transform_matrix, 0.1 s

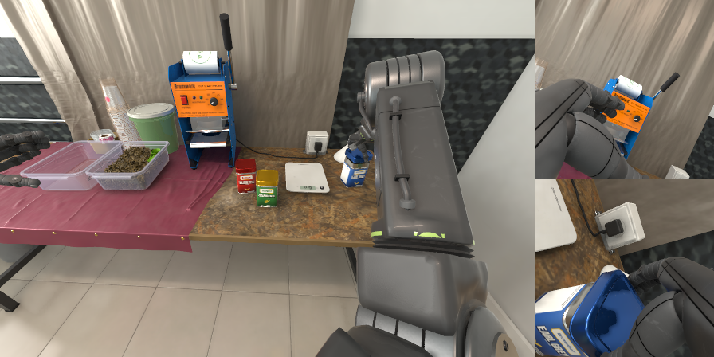R 399 -768 154, -13 -40 -91, 89 -46 7, 75, tips 13 -3 104, 21 84 104, 5 85 105, -8 36 47, -18 35 43. L 588 24 350, -21 -97 -16, -88 25 -39, 81, tips 13 10 103, 18 -89 104, 3 -89 105, -11 -90 102, -24 -88 86. Camera 119 -61 514, 61 -55 -57, -67 -74 0
right matrix: 0.445 0.886 -0.130 0.399 0.795 -0.457 -0.399 -0.768 -0.413 0.075 -0.908 0.154; gripper: 0.075; thumb: 0.013 -0.003 0.104; index: 0.021 0.084 0.104; middle: 0.005 0.085 0.105; ring: -0.008 0.036 0.047; little: -0.018 0.035 0.043
left matrix: -0.419 -0.885 -0.205 0.588 -0.059 0.252 -0.966 0.024 0.906 -0.392 -0.158 0.350; gripper: 0.081; thumb: 0.013 0.010 0.103; index: 0.018 -0.089 0.104; middle: 0.003 -0.089 0.105; ring: -0.011 -0.090 0.102; little: -0.024 -0.088 0.086

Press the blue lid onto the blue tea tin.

right matrix: 0.514 0.844 -0.155 0.409 0.750 -0.530 -0.396 -0.792 -0.416 0.088 -0.905 0.150; gripper: 0.061; thumb: 0.015 0.037 0.100; index: 0.018 0.061 0.105; middle: 0.004 0.066 0.104; ring: -0.008 0.035 0.048; little: -0.018 0.034 0.043
left matrix: -0.419 -0.884 -0.206 0.588 -0.057 0.252 -0.966 0.024 0.906 -0.393 -0.156 0.350
